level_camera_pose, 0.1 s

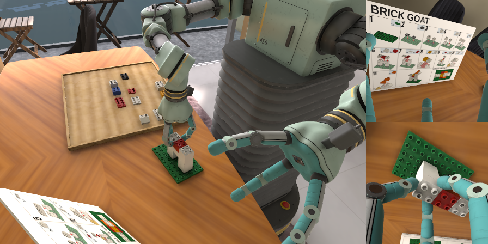R -4 517 533, 0 100 0, 55 0 -84, 31, tips 0 -21 145, 21 12 146, -21 13 145. L 100 296 194, -83 39 -41, -54 -76 36, 142, tips 0 82 147, 71 -41 147, -71 -41 147. Base. Camera 1345, 3 65 76, 100 -4 0
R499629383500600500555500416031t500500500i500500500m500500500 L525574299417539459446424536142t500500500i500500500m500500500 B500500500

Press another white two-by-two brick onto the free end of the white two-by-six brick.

R499629383500600500555500416029t500498500m500501500
